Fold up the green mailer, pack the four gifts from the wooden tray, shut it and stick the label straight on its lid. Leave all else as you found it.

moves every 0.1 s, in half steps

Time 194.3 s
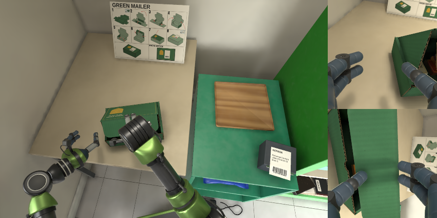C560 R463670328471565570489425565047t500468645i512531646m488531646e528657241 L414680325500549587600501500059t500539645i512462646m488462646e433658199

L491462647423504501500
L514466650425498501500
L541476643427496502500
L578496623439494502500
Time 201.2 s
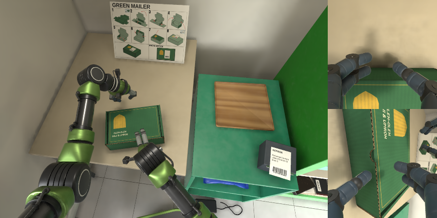C560 R471688320470556577491418556040t500475645i512525647m488538647e543658223 L447682371497597524600502504032t500524645i512476646m488475646e431633270

R543440481538500505500t500503500i500497500m500497500 L447410492t500493499i500505499m500506499
R532456485527500503500t500504500i500496500m500491500 L458436492t500499501i500502501m500502501
R516476491516500501500m500489500 L475464495t500497500i500503500m500503500
Ri500497500m500488500 Lt500492497i500507498m500507498
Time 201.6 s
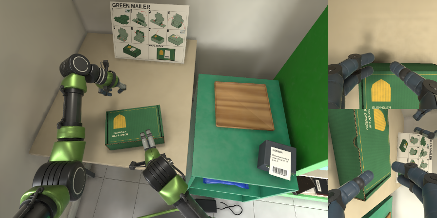C560 R477680317469542586492409541030t500478645i512522647m488528646e551657215 L440670370497597524600502504024t500520645i512480647m488479647e427632271

Rt500504499i500496499m500499500 Lt500501500i500501500m500501500
Rt500511497i500491498m500497499
Rt500501500i500499500m500499500 Lt500505502i500497501
Rt500504499i500497499m500493499
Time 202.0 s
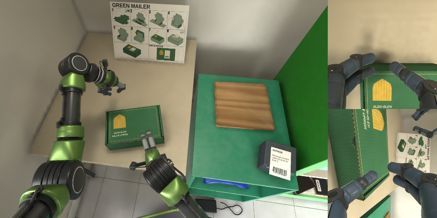C560 R477679318469541586492409540017t500485644i512516645m488523646e551657215 L440670370497597524600502504022t500520645i512481646m488481646e427632271

Rt500494502i500504501m500497501
hold
R500500498
hold
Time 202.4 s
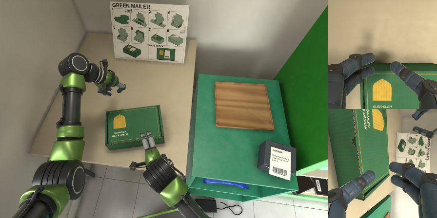C560 R477679317469541586492409540023t500480645i512519646m488520647e551657215 L440670370497597524600502504023t500521645i512480646m488480646e427632271

R500500498
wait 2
B498503498
B491511492
B482522484
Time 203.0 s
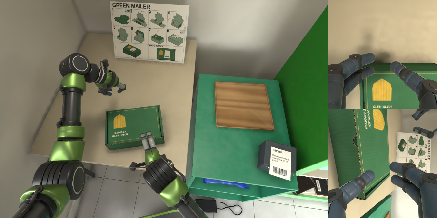C560 R477680317470541586493409540023t500479646i512519646m488520647e550657213 L440670370497597524600502504023t500521645i512480646m488480646e426632270

B473534476
R494494489502500500500 B466543471
B461548467
L497498496 B461549466
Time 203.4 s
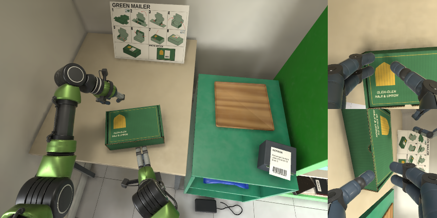C560 R473679300477540589496409540024t500479646i512519646m488520647e538657192 L440670356499597524600502496023t500521645i512480646m488480646e419633258

B463547467
B468541471
B475531478
B484520486
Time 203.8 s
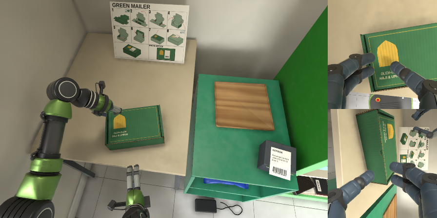C560 R467679285484540590499409541024t500479646i512519646m488520647e523657172 L439670342501597524599502488023t500521645i512480646m488480646e411632248

hold
R507502503
hold
hold
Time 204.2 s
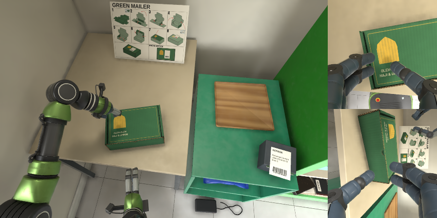C560 R467680284485541590500409541024t500479646i512519646m488520647e521657169 L440670342501597524599502487023t500521645i512480646m488480646e410632246

hold
hold
hold
hold
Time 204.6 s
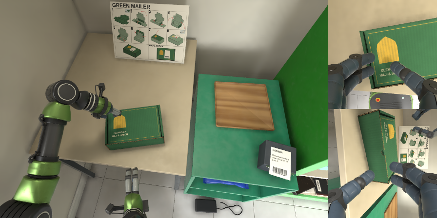C560 R466679283485540590500409541024t500479646i512519646m488520647e522657169 L439670341501597524599502487023t500521645i512480646m488480646e409632246

hold
hold
hold
hold
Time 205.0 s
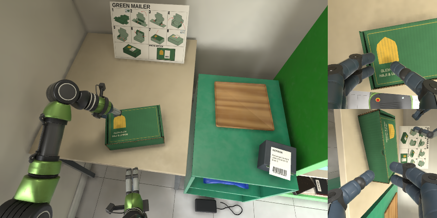C560 R467680283485540590500409541024t500479646i512519646m488520647e522657169 L439670341501597524599502487023t500521645i512480646m488480646e409632246

R507498503 L500498498
R544502524498506498500 L500498502502502500500
R586504550495512497500 L503498505504504501500
R621506564495516497500 L506498509506506501500
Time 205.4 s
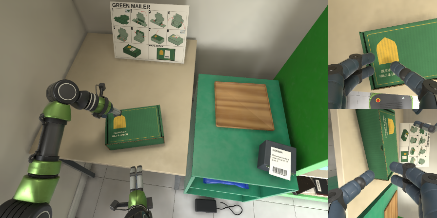C560 R470680285486541590500409541024t500479646i512519646m488520647e520657169 L439670342501597525599502486023t500521645i512480646m488480646e409632246

R638504566495516497500 L508498511509508502500
R646504556495518497500 L509496513508508500500
R650502547495518497500 L509496515509510502500
R652502537497518496500 L507496515508510500500
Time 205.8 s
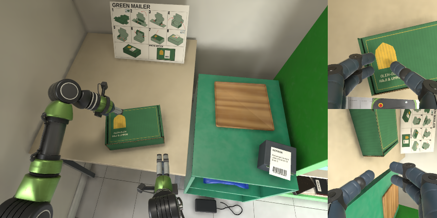C560 R493681296495544590502410544024t500479646i512519646m488520647e513658171 L441670344502596529598504482023t500521645i512480646m488480646e410631247

R655500528498516498500 L507498515511510502500
R657500518498516498500 L507498513510510500500
R658496507498516498500 L507498513511510502500
R658496497500516498500 L507496513509510502500
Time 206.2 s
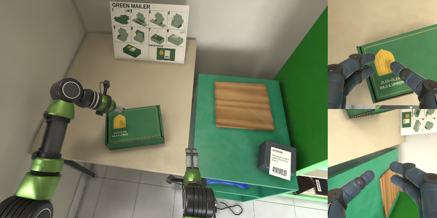C560 R519681301503545589506411545024t500479646i512519646m488520647e509658176 L442670347503594534597506476023t500521645i512480646m488480646e411631248

R656494487500516498500 L507498515509508502500
R655494477502516498500 L507498515508508500500
R653492469502516498500 L507498515510508500500
R653490459502516498500 L507496515510510500500
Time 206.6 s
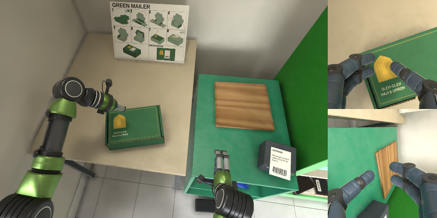C560 R548680299512545589509411544024t500479646i512519646m488520647e508659180 L443669350504592539595508471023t500521645i512480646m488480646e411629249

R649490450502514498500 L507496513511510502500
R645490438502514498500 L507496513509510502500
R641488431504514497500 L507498513509510502500
R637486422503514495500 L507498515508510500500
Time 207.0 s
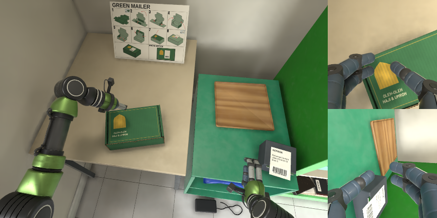C560 R573679290518544588512410542024t500479646i512519646m488520647e510659184 L445669353505590543594511466023t500521645i512480646m488480646e412628250

R632486414503514495500 L507498513508510500500
R626486407503514495500 L506498511508508500500
R614486406503514495500 L504496509508506500500
R580488429503510495500
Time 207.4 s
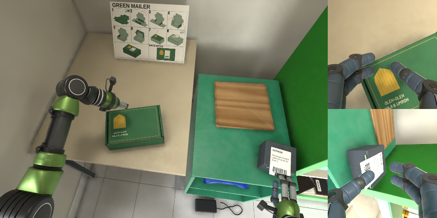C560 R595677275526541587513409539024t500479646i512519646m488520647e513659187 L446669355507588547592513462023t500521645i512480646m488480646e412627251

R541492461 L500498502
hold
hold
R498498498
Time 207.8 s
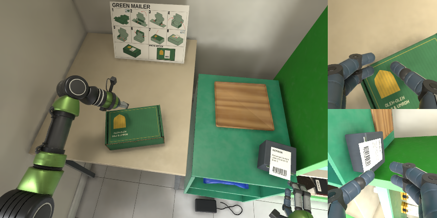C560 R600676271528540587512409538024t500479646i512519646m488520647e514659187 L446669356507587548591513462023t500521645i512480646m488480646e412627251

hold
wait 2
L497496496
hold
hold
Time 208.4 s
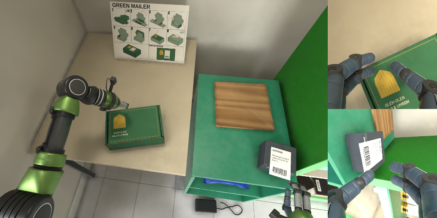C560 R600676271528540587512409539024t500479646i512519646m488520647e514659187 L446669356507587548591513462023t500521645i512480646m488480646e412627251

hold
R498518502504500499500
R497540507509502496500
R497570515517502495500
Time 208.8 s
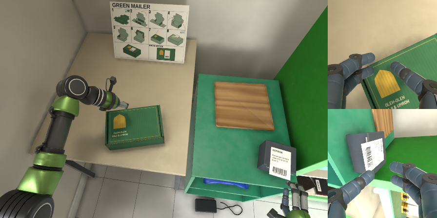C560 R600680272529538588512407536024t500479646i512519646m488520647e513659187 L446669356507587548591513462023t500521645i512480646m488480646e412627251

R498584521521502494500
R504578530521502494500
R507560537517502495500
R511536545515502493500
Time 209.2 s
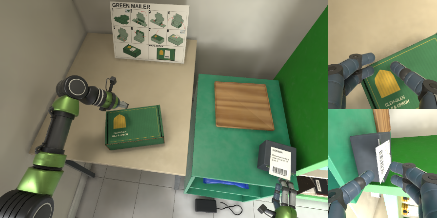C560 R601692277531527591509404525024t500479646i512519646m488520647e511659186 L446669356507587548591513462023t500521645i512480646m488480646e412627251

R513522546511500496500
R512512540509500496500
R511506533
R506502519504500499500
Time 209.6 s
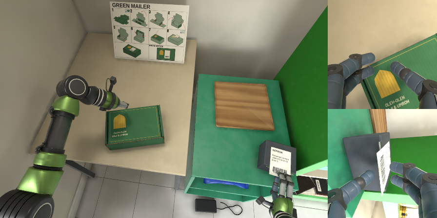C560 R603694283531522592507402520024t500479646i512519646m488520647e515659188 L446669356507587548591513462023t500521645i512480646m488480646e412627251

hold
hold
Rt500505500i500496500m500495500
R498498498m500494500
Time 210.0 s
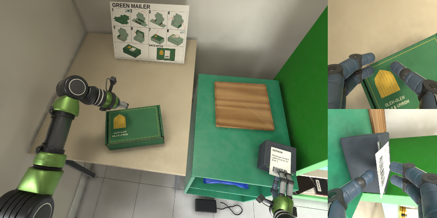C560 R604694285531521593507402520020t500481646i512518646m488518647e516659189 L446669356507587548591513462023t500521645i512480646m488480646e412627251

Rt500505500i500495500
Rt500505500i500495500m500494500
Rt500505500i500495500m500494500
Rt500505500i500495500m500494500
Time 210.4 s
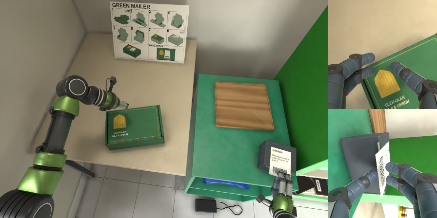C560 R604695285531521593507402520008t500487646i512513646m488511647e516659189 L446669356507587548591513462023t500521645i512480646m488480646e412627251

Rt500505500i500495500m500494500
Rt500505500i500495500m500494500
Rt500505500i500495500
Rt500504500i500495500
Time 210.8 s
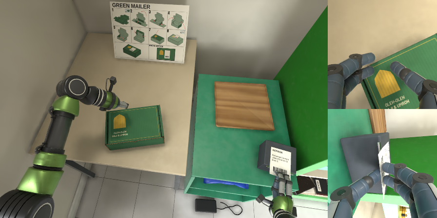C560 R604695285531521593507402520000t500492646i512507647m488507648e515659189 L446669356507587548591513462023t500521645i512480646m488480646e412627251

Rt500504498i500498499m500496498
Rt500509495i500494497m500491496
Rt500515491i500490494m500486493
Rm500486493
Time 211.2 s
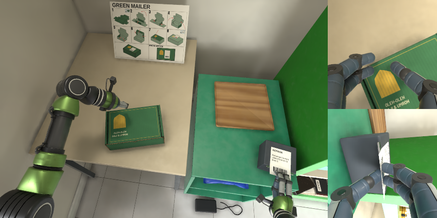C560 R604694285531521593507402520000t500493645i512506646m488506647e516659189 L446669356507587548591513462023t500521645i512480646m488480646e412627251

Rt500515492i500489495m500485493
R497492495
R496480489t500514493
R492464481
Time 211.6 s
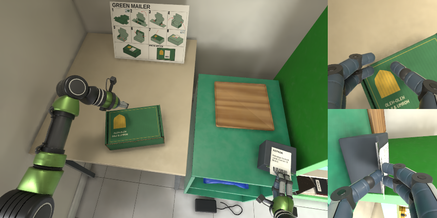C560 R603694285531521593507402520000t500494645i512506646m488505647e515659189 L446669356507587548591513462023t500521645i512480646m488480646e412627251

R491448473
R482440479
R463438489500498498500
R437446513502494500500
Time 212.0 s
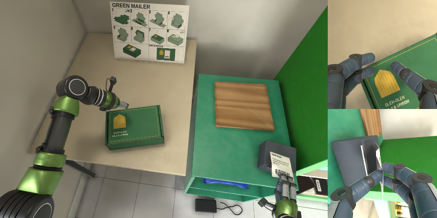C560 R600684281531521593507402520000t500494645i512507646m488505647e512659186 L446669356507587548591513462023t500521645i512480646m488480646e412627251

R408458539502490500500
R387470559502488500500
R377476569502488500500
R374478572502486500500
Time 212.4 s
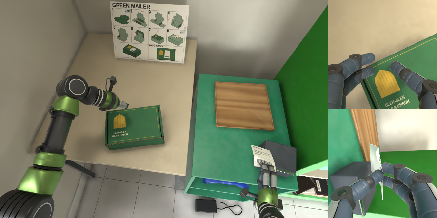C560 R584679290526521594506402520000t500494645i512507646m488505647e507659182 L446669356507587548591513462023t500521645i512480646m488480646e412627251

R374480572502486500500
R374480572502486500500
R374480572502486500500
R373480570502486500500
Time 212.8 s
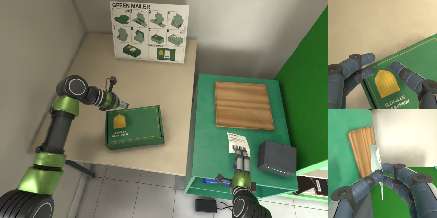C560 R561676303519520596504402519000t500494645i512507646m488505647e507658179 L446669356507587548591513462023t500521645i512480646m488480646e412627251

R371480571502486500500
R371482567502486500500
R368484563502484500500
R366488555502484500500
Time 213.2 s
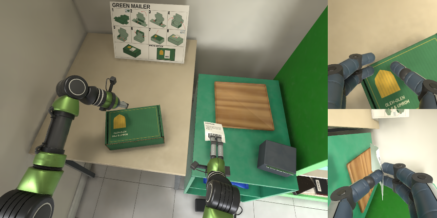C560 R539673315511519598502402519000t500494645i512507646m488505647e509659181 L446669356507587548591513462023t500521645i512480646m488480646e412627251

R363490548502484502500
R360492542500486502500
R358496537500484500500
R357500531500484500500
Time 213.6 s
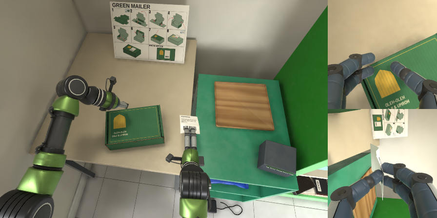C560 R516672322503519598501402519000t500494645i512507646m488505647e511659185 L446669356507587548591513462023t500521645i512480646m488480646e412627251

R357500529502484500500
R356500527502484500500
R354502527502484500500
R355502529502484500500
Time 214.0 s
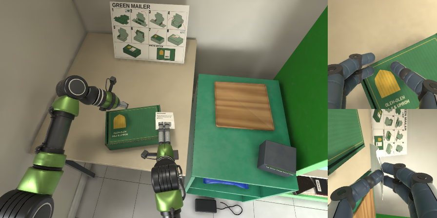C560 R495673327496518598499402518000t500494645i512507646m488505647e510659190 L446669356507587548591513462023t500521645i512480646m488480646e412627251

R357502529500486500500
R367500527500486500500i500488494m500487494
R384500521500488502500
R415500515500490502500
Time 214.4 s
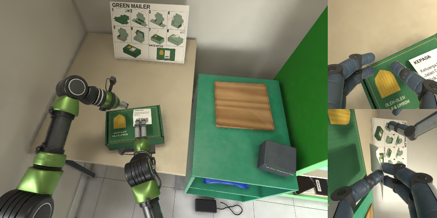C560 R470673332488517598498402517000t500494645i512506646m488505647e506658199 L446669356507587548591513462023t500521645i512480646m488480646e412627251

R452498506
hold
R496498499
hold
hold
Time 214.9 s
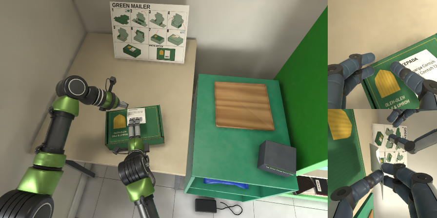C560 R466673332486517598498402517000t500494645i512506646m488505647e504657201 L446669356507587548591513462023t500521645i512480646m488480646e412627250

hold
hold
R502498498
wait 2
R501508504 L511506496498496500500
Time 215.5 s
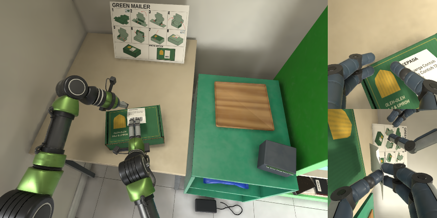C560 R466673333486517598498402517000t500494645i512506646m488505647e505657201 L446669356507587548592513462023t500521645i512480646m488480646e412627251

R500520508 L523516493496490501500
R499536515498500498500 L541530492494482501500
R499544515493500497500 L551538490492476502500
R500538508487500496500 L557542489490474500500
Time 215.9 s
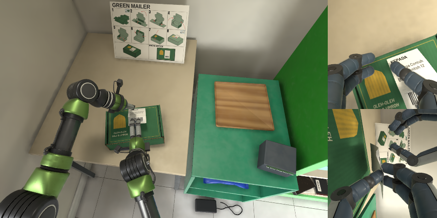C560 R466679335486519597497402519000t500494645i512506646m488505647e504657203 L452674355502589545595512471023t500521645i512480646m488480646e415627250

R500530500481500498500 L559544488490472500500
R501520496477500498500 L557546489490474500500
R501514494477500496500 L553548487492476500500
R500510492479500496500 L537550491494482499500
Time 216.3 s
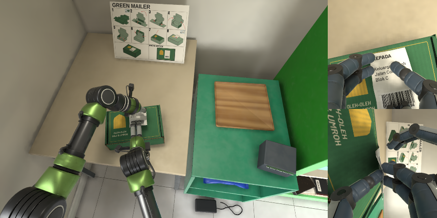C560 R466683335487531594496405531000t500494645i512506646m488505647e503656206 L462682353496592539598511485023t500521645i512480646m488480646e421625251

R498508492483500497500 L521550494
Rt500513494 L509546496
R499502496494500499500 L503538495
L499524496
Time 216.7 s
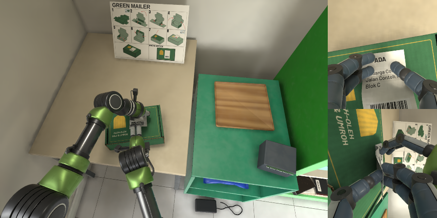C560 R466684334487537592495407537000t500494645i512506646m488505647e502656208 L464689353495592538599511487023t500521645i512480646m488480646e423623252

L499514496
L497514496
Rt500510496i500491496m500490495
Rt500503499i500497499m500496499 Lm500500501
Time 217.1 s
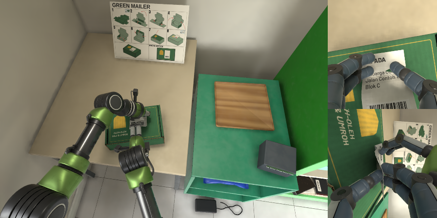C560 R466685334487538592494407537000t500493645i512506646m488505647e502655209 L464690353495592539599511488023t500520645i512480646m488480646e423622252

Rt500499500i500501500m500501500 Lt500501501
Rt500498500i500502500m500502500
Rt500497500i500504500m500503500 Lt500502501
Rt500496500i500505500m500505500
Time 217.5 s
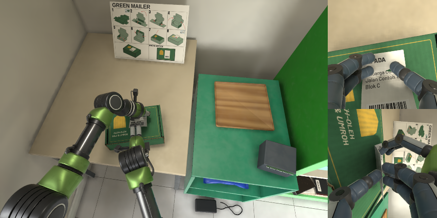C560 R466684334487537592495407537000t500491645i512508646m488507647e502655208 L464690353495592539599510488023t500520645i512480646m488480646e423622252

Rt500489500i500510500m500512500
Rt500487500
Rt500487500
Rt500491500m500503500 Lm500500502
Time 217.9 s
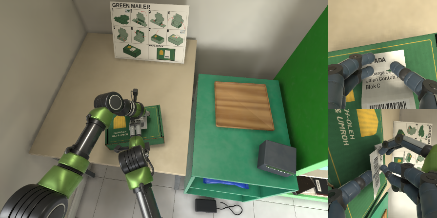C560 R466684334487537592495407537023t500478645i512517646m488518647e502655208 L464690353495592539599510488023t500520645i512480646m488480646e423622252

Lt500503501
Rt500498500
Rt500501500
hold
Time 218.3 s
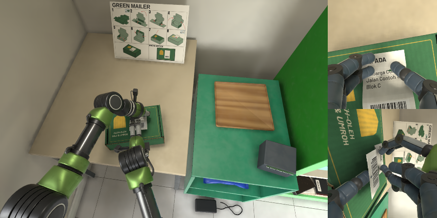C560 R466684334487537592495407537026t500475645i512518646m488518647e502655208 L464690353495592539599511488023t500521645i512480646m488481647e423622252

Rt500503500
Rt500503500 Lm500498501
Rt500503501
Rt500503501
